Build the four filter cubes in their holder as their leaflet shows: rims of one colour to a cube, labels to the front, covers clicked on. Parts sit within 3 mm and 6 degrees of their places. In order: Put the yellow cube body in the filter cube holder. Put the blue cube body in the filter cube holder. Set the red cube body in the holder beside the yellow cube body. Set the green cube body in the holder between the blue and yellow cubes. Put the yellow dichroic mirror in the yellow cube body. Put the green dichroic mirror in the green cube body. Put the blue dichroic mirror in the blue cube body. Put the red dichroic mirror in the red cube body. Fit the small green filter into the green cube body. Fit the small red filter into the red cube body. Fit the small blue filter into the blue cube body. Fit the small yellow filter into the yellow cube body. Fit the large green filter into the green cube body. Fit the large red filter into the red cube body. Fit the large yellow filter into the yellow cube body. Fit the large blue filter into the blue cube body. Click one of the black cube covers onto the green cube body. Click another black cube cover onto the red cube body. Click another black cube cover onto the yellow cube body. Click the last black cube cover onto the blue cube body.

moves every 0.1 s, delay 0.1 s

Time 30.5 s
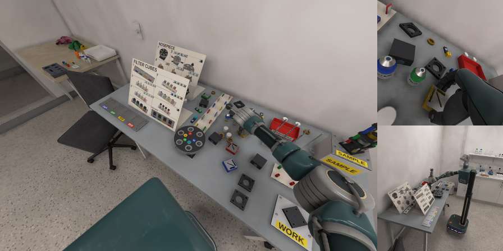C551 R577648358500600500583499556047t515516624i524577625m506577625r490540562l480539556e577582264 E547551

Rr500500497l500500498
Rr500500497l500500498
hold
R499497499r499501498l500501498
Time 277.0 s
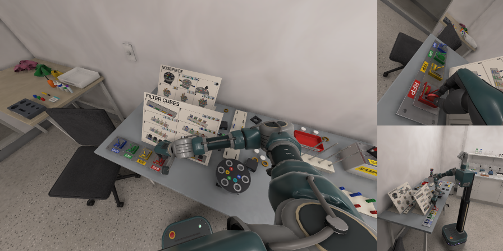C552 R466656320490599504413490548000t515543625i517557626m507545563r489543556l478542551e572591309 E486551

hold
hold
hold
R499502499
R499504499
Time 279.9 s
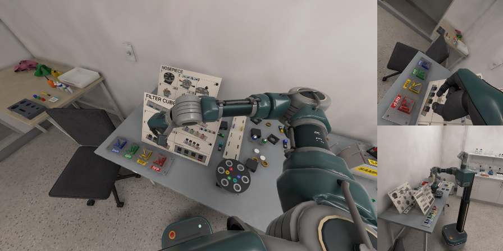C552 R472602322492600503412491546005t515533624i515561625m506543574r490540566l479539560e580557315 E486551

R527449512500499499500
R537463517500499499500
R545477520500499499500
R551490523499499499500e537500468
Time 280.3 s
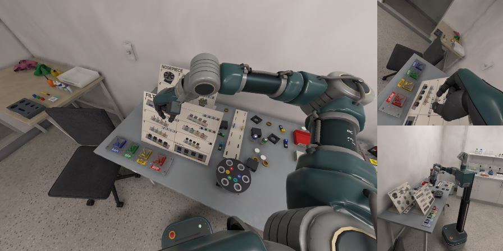C552 R484584328493600503411492545005t515533624i515561625m506543574r490540566l479539560e592551307 E486551

R553497524499499499500e536502466
R553500525e530501467
R553502524500499498500
R553500524
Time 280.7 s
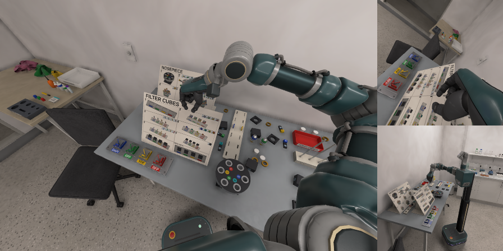C552 R505583338493600502411493544005t515533624i515561625m506543574r490540566l479539560e604552294 E486551

R553500524
R554500524499499499500
R554500524
R553500524500499499500
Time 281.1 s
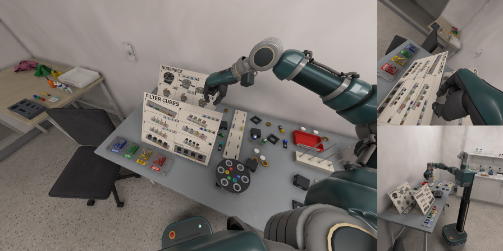C552 R527583349494600501410494543005t515533624i515561625m506543574r490540566l479539560e610554285 E486551

R553500524500499498500
R553500523
R553500523500499499500
R553500523500499499500
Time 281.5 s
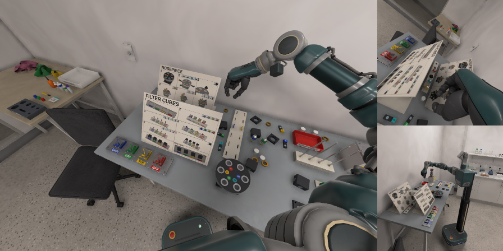C552 R548584359496600501409495542005t515533624i515561625m506543574r490540566l479539560e612554282 E486551

R552502523
R549510523500499498500
R545522520
R536536516e496504508
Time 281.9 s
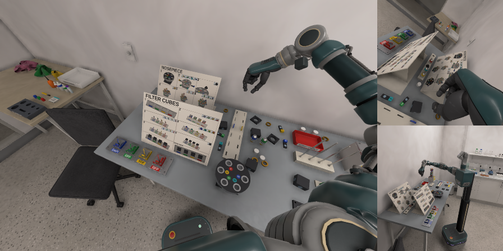C552 R569586369497600501409496541005t515533624i515561625m506543574r490540566l479539560e610555284 E486551

R528547512500499499500e496505507
R519553508
R514557505500499499500
R509558503500499498500
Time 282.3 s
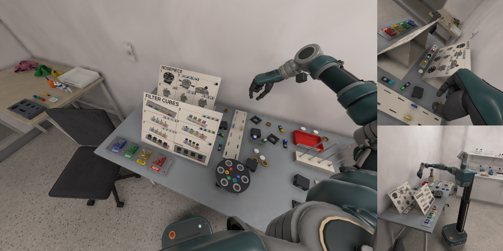C552 R580605374497600500408497540005t515533624i515561625m506543574r490540566l479539560e608558287 E486551

R507559502
R504559501
R503559500500499499500
R501557499e486520514
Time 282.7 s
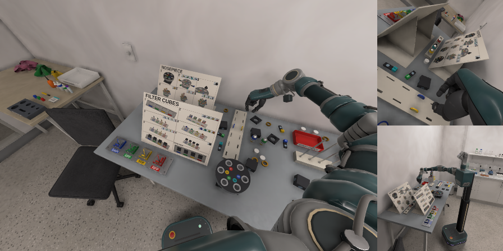C552 R583629375498600500408499539005t515533624i515561625m506543574r490540566l479539560e605566290 E486551

R500554499
R500545499501500499500
R499535498
R499518498
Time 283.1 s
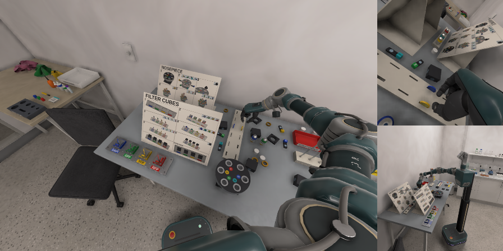C552 R584650376499600500408499538005t515533624i515561625m506543574r490540566l479539560e600574294 E486551

R499506498
hold
hold
hold
hold
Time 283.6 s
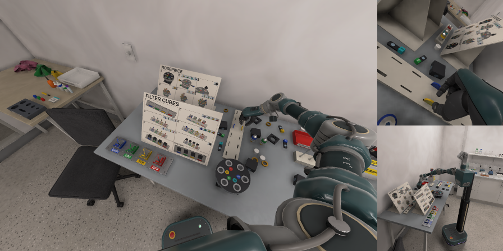C552 R584653376500600500408499538005t515533624i515561625m506543574r490540566l479539560e600575294 E486551

hold
R498498498
R498498498500499500500
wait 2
R499500500
R500502502
